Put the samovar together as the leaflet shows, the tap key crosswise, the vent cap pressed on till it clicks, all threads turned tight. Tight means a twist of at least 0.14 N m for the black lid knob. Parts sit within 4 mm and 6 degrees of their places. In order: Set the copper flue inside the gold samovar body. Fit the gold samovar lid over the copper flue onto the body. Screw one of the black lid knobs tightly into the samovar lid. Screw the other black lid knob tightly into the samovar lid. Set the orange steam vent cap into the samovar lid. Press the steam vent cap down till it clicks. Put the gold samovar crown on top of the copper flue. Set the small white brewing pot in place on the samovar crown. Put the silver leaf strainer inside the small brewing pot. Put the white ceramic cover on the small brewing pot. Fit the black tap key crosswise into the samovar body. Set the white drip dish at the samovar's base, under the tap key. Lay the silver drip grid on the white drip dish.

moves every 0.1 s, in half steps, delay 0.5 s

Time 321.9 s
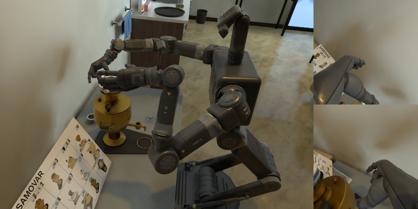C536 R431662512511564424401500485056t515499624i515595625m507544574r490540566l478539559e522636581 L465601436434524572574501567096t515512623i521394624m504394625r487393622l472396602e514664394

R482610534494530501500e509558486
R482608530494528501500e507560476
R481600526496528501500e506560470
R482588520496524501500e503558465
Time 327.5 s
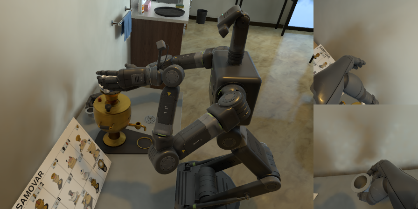C536 R416707512476558422404499529023t515519624i515571625m507544564r490540557l479540552e521656569 L465600436434524572574501567096t515512623i521394624m504394625r487393622l472396602e514664394

R513432491500494500500
R518402486500492500500
R523390481500490500500
R525384481500490500500
R527384480500488500500
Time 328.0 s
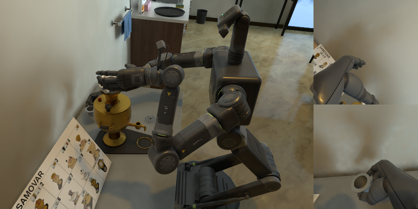C536 R416706511477558422404500528024t515519624i514571625m507545563r490542556l478541551e520654569 L465601436434524572574501567096t515512623i521394624m504394625r487393622l472396602e514664394

R526384478500488500500e506418517
R528384476500488500500e507424513
R529384474500490500500e508426509
R531386473500490500500
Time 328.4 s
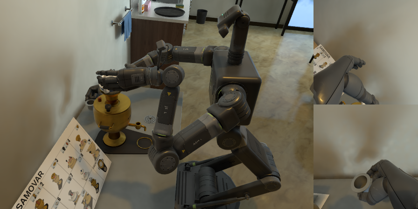C536 R419689508481558421403499523024t515519624i514571625m507545563r490542556l478541551e519637576 L465600436434524572574501567096t515512623i521394624m504394625r487393622l472396602e514664394

R531386473500490500500
R533388471500488500500
R536390468500488500500
R538390466500488500500e513448495
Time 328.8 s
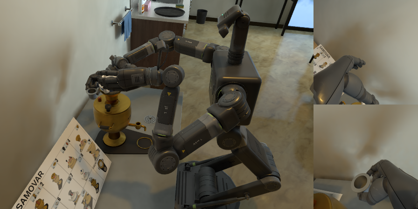C536 R424667504486558420401499516024t515519624i514571625m507545563r490542556l478541551e521621579 L465601436434524572574501567096t515512623i521394624m504394625r487393622l472396602e514664394

R541392463500488500500
R545396458500488500500
R552402455500490500500
R555410450500490500500
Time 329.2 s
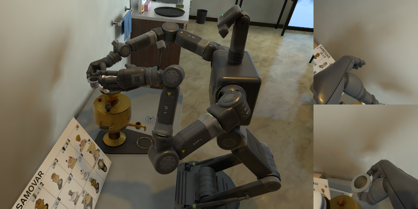C536 R430646499492558419400499510024t515519624i514571625m507545563r490542556l478541551e523611580 L465600436434524572574501567096t515512623i521394624m504394625r487393622l472396602e514664394

R561432447500490500500t500510499r500501499e514454487
R562460444498490498500e514458487
R555494452500492500500e511470492
R543518463500494500500e505486495
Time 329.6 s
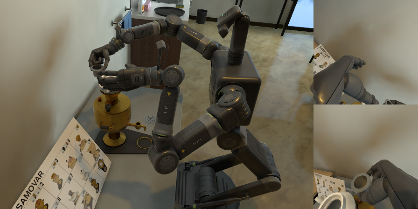C536 R438627491498558419400500502024t515519624i514571625m507545563r490542556l478541551e526601578 L465601436434524572574501567096t515512623i521394624m504394625r487393622l472396602e514664394

R527520480500496500500
R513510493
hold
hold
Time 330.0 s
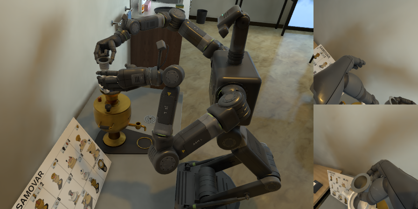C536 R449615481503558419400500496024t515519625i514571625m507545563r490543556l478541551e529592576 L465600436434524572574501567096t515512623i521394624m504394625r487393622l472396602e514664394

R502498502
R502504502498500498500
R501516504493500497500
R501526504491500498500
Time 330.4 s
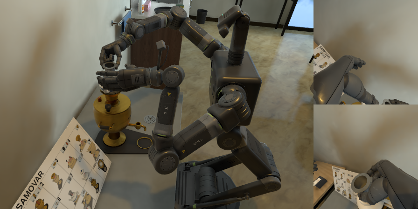C536 R453619477505558419400500494024t514519625i514571625m507545563r490543556l478541551e529592576 L465601436434524572574501567096t515512623i521394624m504394625r487393622l472396602e514664394

R501530504
R502528502
R502528502
R504522501
R504512501
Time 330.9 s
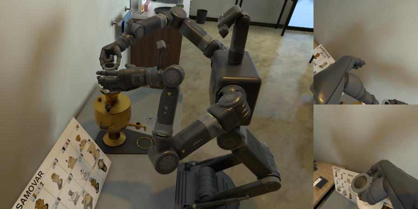C536 R453621477506556417400501494024t514519625i514571625m507545563r490543556l478541551e528594577 L465601436434524572574501567096t515512623i521394624m504394625r487393622l472396602e514664394

R502502502
hold
hold
Rt500507499i502493499
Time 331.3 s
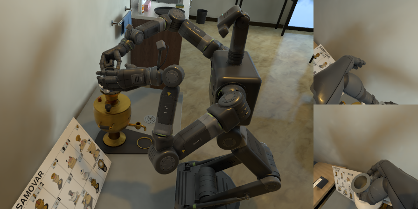C536 R453626477506555416400501494024t514519625i514571625m507545563r490543556l478541551e527596578 L465601436434524572574501567096t515512623i521394624m504394625r487393622l472396602e514664394

Rt500502500i501498500
Rt500499500i500501500
Rt500499500i499501500
Rt500498500i499502500
Rt500498500i500502500
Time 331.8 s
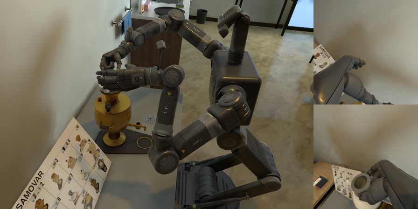C536 R453627478506555416400501494024t514519625i515571625m507545563r490543556l478541551e527597578 L465601436434524572574501567096t515512623i521394624m504394625r487393622l472396602e514664394

Rt500495500i500507500m500500502r500499501l500499501
Rt501490500i501511500m500499505r500499502l501498503
Rt501487500i501515500m500500506r500498506l500498505
Rt500488499i500515499m500500506r500499504
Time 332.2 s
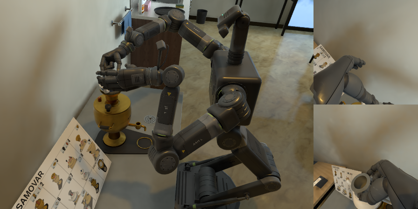C536 R453627477506555416400501494027t514517625i515573626m507545563r490543556l478541551e527597578 L465601436434524572574501567096t515512623i521394624m504394625r487393622l472396602e514664394

Rt500495499i500507499m499500506
Ri500501500r500498503l500501503
R503496504t500501500m500499503r500498503
R502490512r500499503l501500502
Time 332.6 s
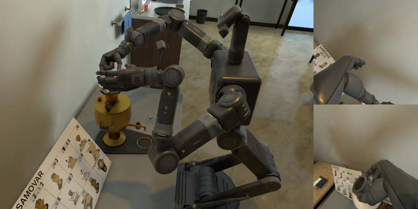C536 R453627477506555416400501494037t515511625i515581626m507544566r490542557l479540553e527597578 L465601436434524572574501567096t515512623i521394624m504394625r487393622l472396602e514664394

R500482522i500499500r500500502l501500501
R500470539
R499462553r500501502l500500501
R498454568e522510538
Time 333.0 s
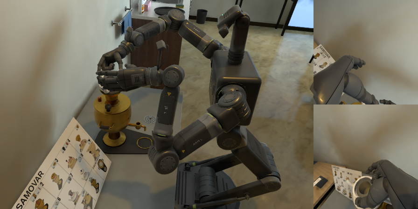C536 R453627477506555416400501494049t515503624i515590625m506544573r490540562l478540557e527597578 L465601436434524572574501567096t515512623i521394624m504394625r487393622l472396602e514664394

R498454570l500499501
R500466549
R502484522
R503496504
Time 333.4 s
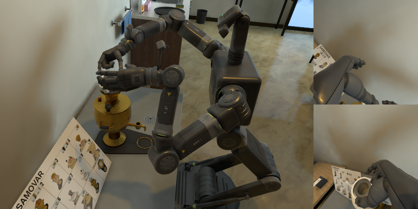C536 R452624482506555416400501494048t515504624i515589626m507543574r490539565l479540558e529598582 L465601436434524572574501567096t515512623i521394624m504394625r487393622l472396602e514664394

hold
hold
R534504505t500506500i500495500
R566512511t500512500i500490500
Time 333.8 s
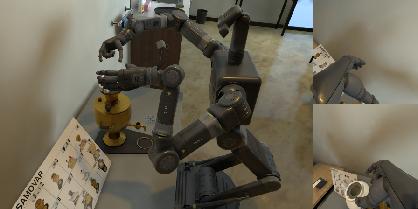C536 R452617493506555416400501494048t515504624i515589626m507543574r490540566l479539560e532600587 L465600436434524572574501567096t515512623i521394624m504394625r487393622l472396602e514664394

R595522515502500502500t500513500i500489500
R603528516504500501500t500511500i500489500e564470544
R606538511t500503500i500497500e567466539
R606548507504500499500t500498500i500498500e562462526
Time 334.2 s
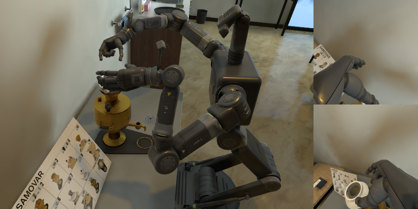C536 R452617493506555416400501494047t515504624i515589626m507543574r490540566l479539560e533599588 L465601436434524572574501567096t515512623i521394624m504394625r487393622l472396602e514664394

R600558502504500499500t500502500i500498500e553470520
R595568497504498499500t500501500i500496500e533500522
R588578490504498499500t501507500i501492499m500500498r500500498l500500498e508546531
R577586486t500502500i500499500m500500501r499500500l501500500
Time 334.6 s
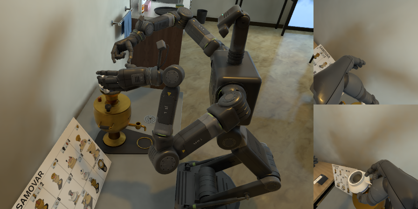C536 R469622496505556417400500494027t515518624i515576626m507543574r490540566l479539560e545594597 L465600436434524572574501567096t515512623i521394624m504394625r487393622l472396602e514664394

R564592483504500501500m500500501
R553596479r500500501l500500501
R546600476
R540602474502500502500e460596494
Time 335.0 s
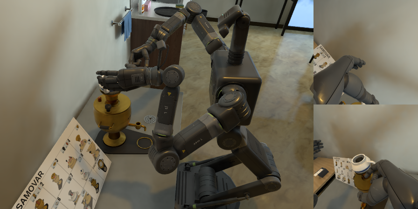C536 R487634496505558419400501494025t515518624i515573626m507543574r490540566l479539560e552594602 L465600436434524572574501567096t515512623i521394624m504394625r487393622l472396602e514664394

R534604475504500501500e463594487
R531606471e463594481
R529606472502500502500e471598477
R531608471504500501500
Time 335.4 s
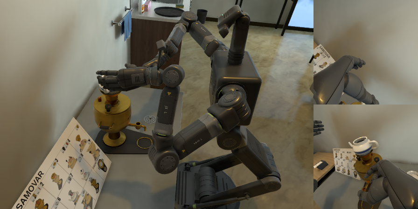C536 R499652493505560420400501494023t515520624i515573626m507543574r490540566l479539559e547612605 L465600436434524572574501567096t515512623i521394624m504394625r487393622l472396602e514664394

R531604471
R536604468504500501500
R542602467e495600466
R550596465504500501500e499594464
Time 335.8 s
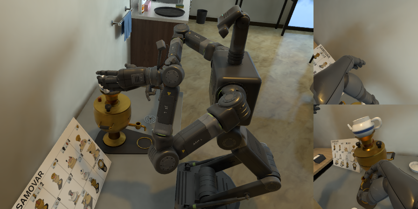C536 R505672488505561421400501494023t515520624i515573626m507543574r490540566l478539560e540630602 L465600436434524572574501567096t515512623i521394624m504394625r487393622l472396602e514664394

R554582466e503584465
R555568470e507576466
R537540480e508548478
R519518492
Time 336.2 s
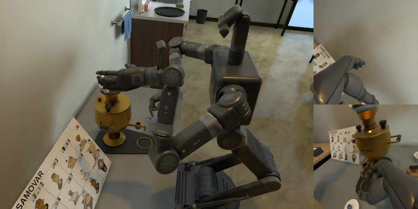C536 R511692482505563423400500494023t515520624i515573626m507543574r490540566l478539560e538650596 L465601436434524572574501567096t515512623i521394624m504394625r487393622l472396602e514664394

hold
hold
hold
hold
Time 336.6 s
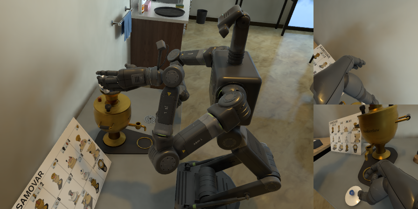C536 R521708476505564424400500494023t515520624i515573626m507543574r490540566l478539560e539664590 L465601436434524572574501567096t515512623i521394624m504394625r487393622l472396602e514664394

hold
R498498502
R498500502
hold
hold
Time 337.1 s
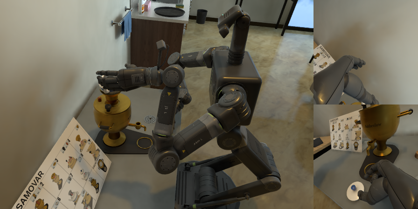C536 R522709475505564424400500494023t515520624i515573626m507543574r490540566l478539560e539664590 L465601436434524572574501567096t515512623i521394624m504394625r487393622l472396602e514664394

hold
R504514479
R506532458
R507542445e484546442
R506540450
R506534458
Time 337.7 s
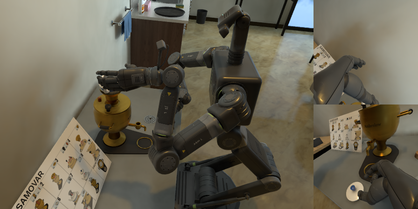C536 R521709476505564424400500494023t515520624i515573626m507543574r490540566l478539560e539664591 L465601436434524572574501567096t515512623i521394624m504394625r487393622l472396602e514664394

R505528466t500503500i500497500
R503520477t500505500i500495500
R503514485t500505500
R503506493i500496499m500500499
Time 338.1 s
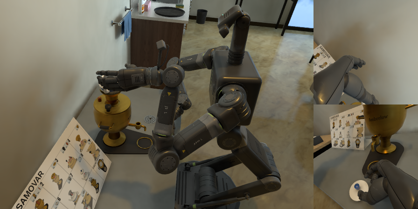C536 R522716467505564424400500494023t515520624i515573626m507543574r490540566l478539560e537671582 L465600436434524572574501567096t515512623i521394624m504394625r487393622l472396602e514664394

R502500498t500507499i500492498m500500497r500500497l501501498
R500498500t500500499i500498500m499500500r499500500l501500500
Rt500503499i500496499m500500499r500500499l500500499
Rt500499501i500502501m500500502r500500502l500500501
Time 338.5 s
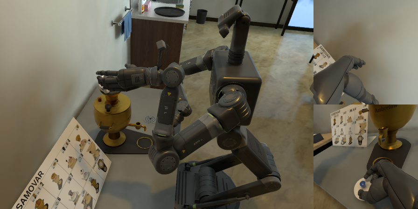C536 R523721462505564424400500494017t515524624i515569626m507543574r490540566l478539560e537676577 L465601436434524572574501567096t515512623i521394624m504394625r487393622l472396602e514664394

Rt500502501i500497501l500500501
Rt500502501i500498501r500500501
Rt500505500i500495500
Rt500505500i501494500
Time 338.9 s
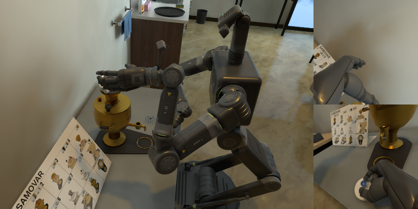C536 R522721461505565424400500494011t515528623i516564625m506543573r490540565l479539559e537677576 L465601436434524572574501567096t515512623i521394624m504394625r487393622l472396602e514664394

Rt500505500i501494500
Rt500502499i500497499
Rt500507498i500493497m500500498r500500498l500500498
Rm500500497r500500497l501500497
Rt501509498i501492498
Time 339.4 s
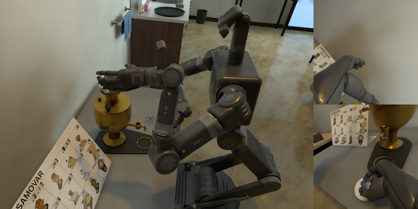C536 R522721461505565424400500494007t515530624i516562626m506543574r490540566l479539560e537677576 L465601436434524572574501567096t515512623i521394624m504394625r487393622l472396602e514664394

Rm500500497r500500497l501501497
R502496502m500500497r500500497
R502488502m500500497l500500498
R502478502m500500497r500500497l500500498e487486498
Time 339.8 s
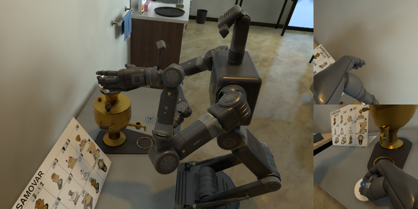C536 R522721461505565424400500494006t515531624i516560625m507543573r490540565l479539559e537677576 L465601436434524572574501567096t515512623i521394624m504394625r487393622l472396602e514664394

R500460500
R500448500m500500497r500501498l500501498
R502434500
R502434502e475466499
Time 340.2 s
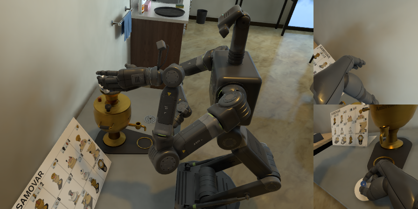C536 R523721461505565424400500494005t515532624i515560626m507543570r490540561l479540555e537677576 L465601436434524572574501567096t515512623i521394624m504394625r487393622l472396602e514664394

R502452502m500501498r499501499l500501499
R502478502
hold
hold
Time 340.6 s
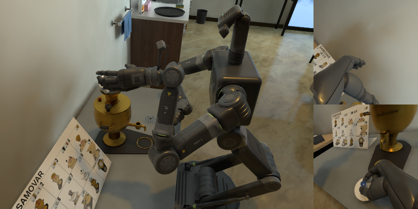C536 R522713461505565424400500494005t515532624i515560626m507544567r490540559l479540553e534672576 L465601436434524572574501567096t515512623i521394624m504394625r487393622l472396602e514664394

R491466504500498502500
R479432506500494502500e473444510
R467400509500492500500e462412514
R465392509500490500500e464396515
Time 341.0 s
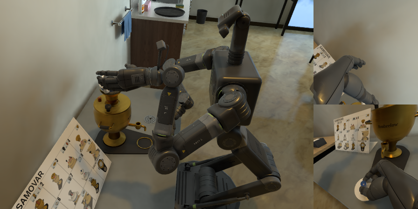C536 R523706461505565424400500494006t515532624i515560626m507545565r490541558l478541552e531669576 L465601436434524572574501567096t515512623i521394624m504394625r487393622l472396602e514664394

R461388508500490500500e471388518
R459388510500490500500e480384520
R457388511500490500500e489382518
R453390512500490500500e499380523
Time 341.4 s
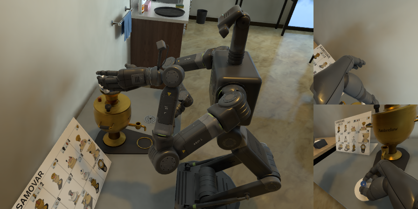C536 R520698462506565424400499492006t515532624i515560626m507545564r490541558l478541552e527660578 L465600436434524572574501567096t515512623i521394624m504394625r487393622l472396602e514664394

R451390512500490500500e508380519
R449392512500490500500e515384515
R446390513500492500500e522384510
R446394513500492500500
